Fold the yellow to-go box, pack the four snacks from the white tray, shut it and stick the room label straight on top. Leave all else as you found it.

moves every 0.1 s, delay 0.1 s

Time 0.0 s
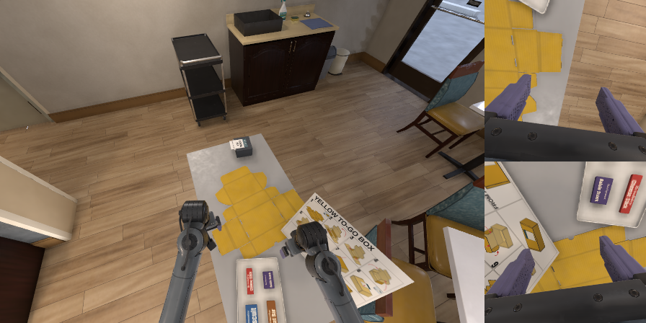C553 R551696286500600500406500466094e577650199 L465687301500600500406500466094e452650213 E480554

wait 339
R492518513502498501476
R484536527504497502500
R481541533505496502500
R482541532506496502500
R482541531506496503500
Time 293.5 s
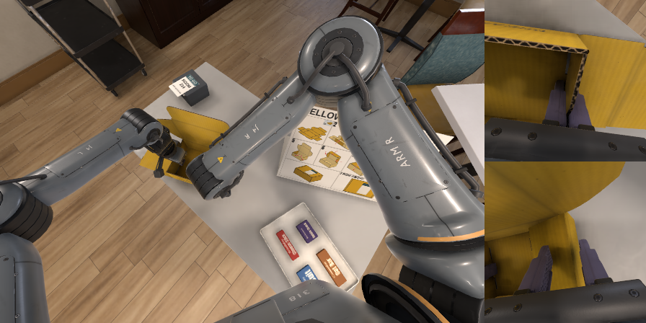C568 R488658307502589545594514467040e534549306 L436676320502600506407500537006e403576257 E480569

R501518499495500484500e472510488
R501520498496500488500e477512490
R504519498498500494500
R505519498499500497500
R506517498499500498460
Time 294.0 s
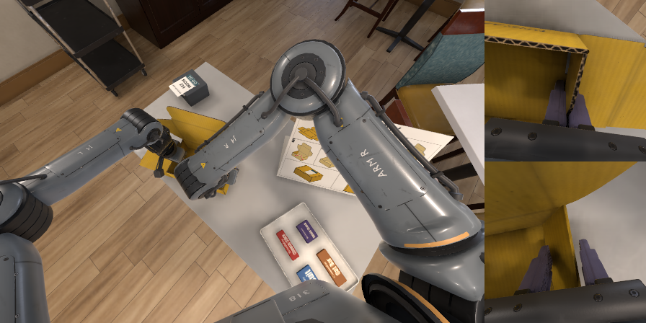C568 R488667308516590541594498467040e525555302 L437676320502600506407500537006e404576257 E480569

R508512496
R510507495500500499500
hold
R506502497
hold
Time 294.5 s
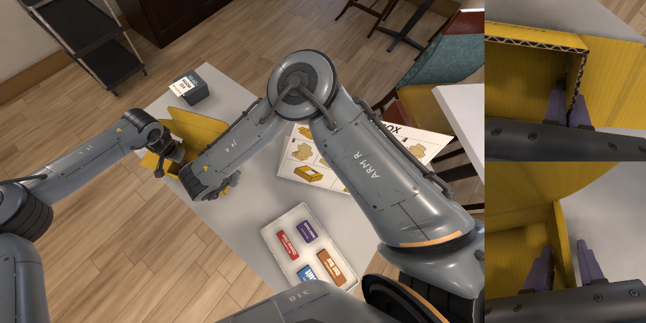C568 R489670307516590541594498467023e525557303 L437676320503600506407500537006e404576257 E480569

hold
hold
hold
R504504499499501496496
R504508499498501494500
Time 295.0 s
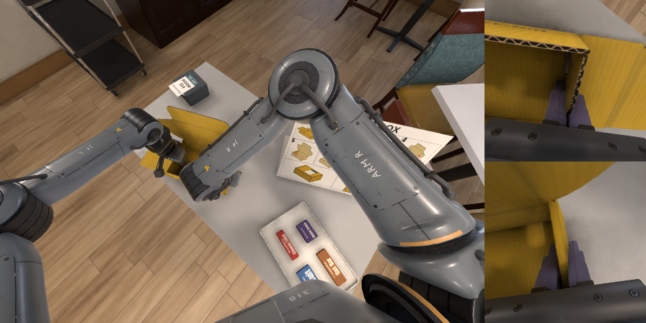C568 R490671306518590540594496467014e525558303 L437676320502600506407500537006e404576257 E480569

R503509499498500494500
R503512499498500494500
R503514499498501494496
R503515499498501494500
R503516499499501495500
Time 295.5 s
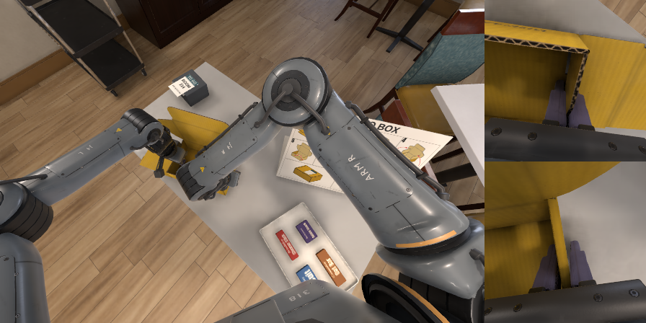C568 R491673306523590537594488468019e522560302 L437676320502600506407500537006e403576257 E480569

R503518499500501495496
hold
R503515500
R503514500502501496506
hold
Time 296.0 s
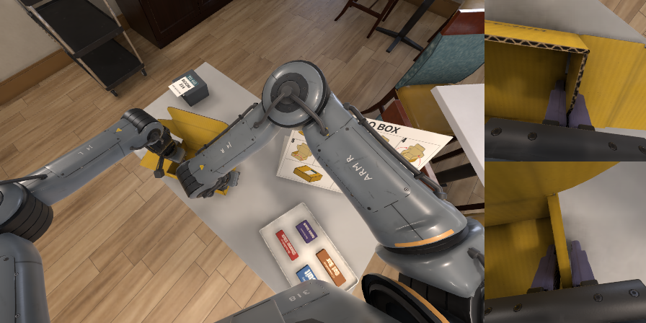C568 R491674306524591534594487468020e523561302 L437676320502600506407500537006e403576257 E480569

hold
R500506502507501504510 L501504497
R498498502509501511506 L501499497501500499533
R500494501508501507500 L501498497
R500493501 L501494499
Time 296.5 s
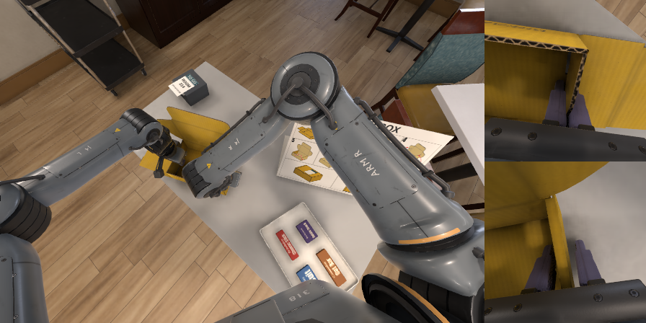C568 R490672306515591539594499467030e526559304 L437675319503600506407500536006e402575257 E480569

R498494502 L500473501
L499451501500501500500
R500500500500500500474e500500500 L497445497500503500500e491465494
Re499498499 L495452491499507500500e491460492
L488472480499519501500e485469485
